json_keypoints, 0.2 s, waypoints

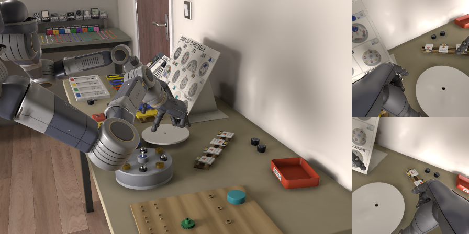R 527 158 85, -4 34 -94, 99 10 0, 70, tips 15 -12 123, 15 103 125, 6 44 74, -10 40 66, -22 39 60. L 510 326 85, 3 -34 -94, -99 -10 0, 72, tips 15 12 123, 15 -105 124, 6 -44 74, -10 -40 66, -22 -39 60. Base. Camera 344 -1062 596, 15 92 -36, 99 -17 -2
{"right": {"points": [531.3, 117.0, 197.5, 481.9, 153.2, 84.9, 571.6, 162.6, 84.7], "thumb": [14.8, -12.1, 123.0], "index": [15.2, 102.7, 124.7], "middle": [6.1, 43.5, 74.3], "ring": [-10.0, 40.3, 66.1], "little": [-21.7, 39.4, 59.9]}, "left": {"points": [505.6, 366.9, 198.3, 463.8, 321.6, 85.5, 555.3, 330.9, 85.4], "thumb": [15.3, 12.3, 123.0], "index": [15.2, -105.3, 123.7], "middle": [6.1, -43.8, 74.4], "ring": [-9.7, -39.7, 65.9], "little": [-21.7, -38.6, 60.0]}, "base": [0.0, 0.0, 0.000]}

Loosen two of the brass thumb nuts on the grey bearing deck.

{"right": {"points": [532.2, 117.0, 216.7, 482.5, 153.2, 104.1, 572.7, 162.6, 103.8], "thumb": [15.5, -12.3, 123.5], "index": [15.3, 104.9, 124.1], "middle": [6.0, 43.5, 74.2], "ring": [-10.0, 40.3, 65.9], "little": [-21.4, 38.9, 60.5]}, "left": {"points": [506.4, 367.0, 217.3, 464.7, 321.6, 104.6, 556.0, 330.9, 104.4], "thumb": [15.9, 11.7, 123.4], "index": [15.0, -105.5, 124.2], "middle": [6.0, -44.0, 74.6], "ring": [-9.8, -39.8, 65.8], "little": [-21.5, -38.6, 60.0]}, "base": [0.0, -0.1, 0.000]}
